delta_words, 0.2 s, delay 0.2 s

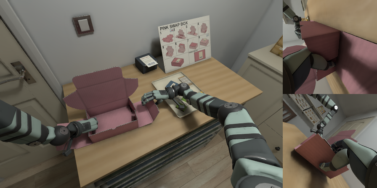R 30 574 427, -71 67 -20, -65 -74 -18, 48, tips 12 7 104, 17 68 106, 3 68 105, -11 69 102. L -250 619 340, -28 75 60, -94 -10 -32, 0, tips 10 -32 105, 18 -43 104, 3 -42 105, -11 -41 101. Base. Head -14 49. Camera 636, 0 75 66, 100 0 0

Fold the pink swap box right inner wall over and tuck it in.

R left 37 up 32 near 12 tipaway 3 tipright 9 close 11t501506501i500500500m500500500r500500500 L left 2 down 12 near 3 tipaway 1 tipleft 1t504484494i500505498m501505498r501501500 B500500500 E500500
